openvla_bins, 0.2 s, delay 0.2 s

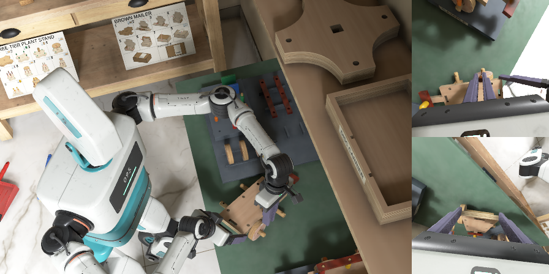R 75 294 1630, 45 15 88, -73 -50 46, 110. L 199 261 1590, -3 69 72, -68 51 -52, 12. Base. Camera 1587, -12 -57 -81

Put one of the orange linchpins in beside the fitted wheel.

128 128 128 128 128 128 199 127 132 132 127 127 129 0 128 128 128
